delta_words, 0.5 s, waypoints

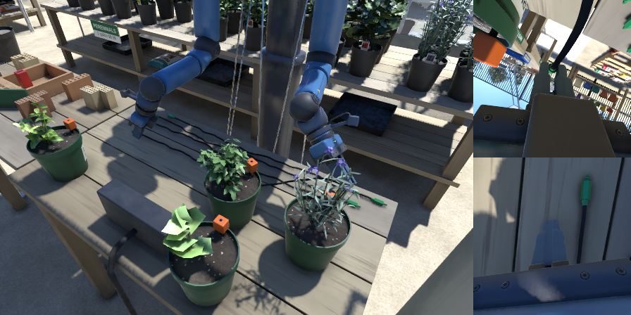R -360 621 849, -44 89 14, 29 -1 96, 0. L 279 525 510, 47 60 -65, 62 29 72, 11. Base. Camera 669, 0 65 76, 100 0 0

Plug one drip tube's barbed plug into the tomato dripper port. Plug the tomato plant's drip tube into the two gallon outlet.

R left 23 up 16 away 64 cw 13 tipleft 2 open 28 L right 0 close 11 B500500500
